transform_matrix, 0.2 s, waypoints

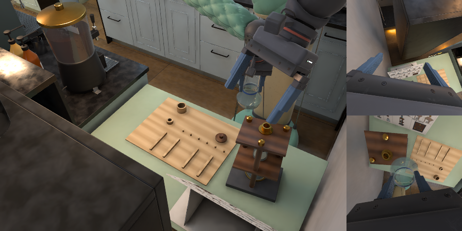R 768 152 466, -1 0 -100, 50 -87 0, 53. L 1131 298 772, 56 -20 -81, -40 -91 -6, 110. Camera 1534 449 1164, -53 -46 -72, -60 80 -7
right matrix: 0.866 0.499 -0.006 0.768 0.499 -0.866 -0.002 0.152 -0.006 -0.001 -1.000 0.466; gripper: 0.053
left matrix: 0.727 -0.402 0.557 1.131 -0.356 -0.914 -0.196 0.298 0.587 -0.056 -0.807 0.772; gripper: 0.110

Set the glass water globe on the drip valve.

right matrix: 0.867 0.499 -0.002 0.771 0.499 -0.867 0.000 0.198 -0.002 -0.001 -1.000 0.478; gripper: 0.045
left matrix: 0.726 -0.402 0.557 1.131 -0.356 -0.914 -0.195 0.298 0.588 -0.056 -0.807 0.773
